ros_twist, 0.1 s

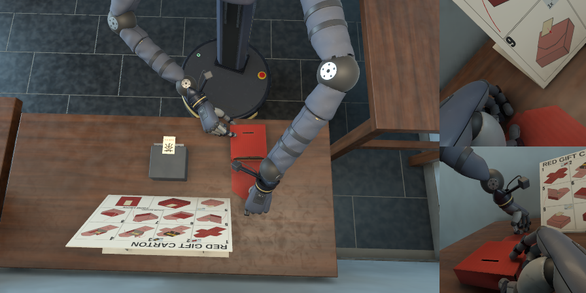R 456 175 38, -3 85 -52, 88 28 39, 19, tips 16 24 124, 16 73 126, 6 44 69, -10 41 61, -21 40 56. L 668 312 -2, -11 -4 -99, -99 -5 11, 7, tips 17 -31 107, 18 -63 108, 6 -43 74, -10 -40 66, -22 -39 59. Camera 777 234 1075, -23 -8 -97, -33 94 0

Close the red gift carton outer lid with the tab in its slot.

right_twist: {linear: {x: 0.000, y: 0.000, z: 0.000}, angular: {x: 0.00, y: 0.00, z: 0.00}}
right_gripper: {position: 0.004}
right_thumb: {thumb_x: 0.000, thumb_y: 0.000, thumb_z: 0.000}
right_index: {index_x: -0.001, index_y: 0.011, index_z: -0.001}
right_middle: {middle_x: 0.000, middle_y: 0.001, middle_z: 0.014}
right_ring: {ring_x: 0.001, ring_y: -0.012, ring_z: 0.015}
right_little: {little_x: 0.000, little_y: 0.000, little_z: 0.000}
left_twist: {linear: {x: -0.034, y: -0.013, z: 0.003}, angular: {x: 0.00, y: 0.00, z: 0.00}}
left_gripper: {position: 0.007}
left_thumb: {thumb_x: 0.000, thumb_y: 0.000, thumb_z: 0.000}
left_index: {index_x: 0.000, index_y: 0.000, index_z: 0.000}
left_middle: {middle_x: 0.000, middle_y: 0.000, middle_z: 0.000}
left_ring: {ring_x: 0.000, ring_y: 0.000, ring_z: 0.000}
left_little: {little_x: 0.000, little_y: 0.000, little_z: 0.000}
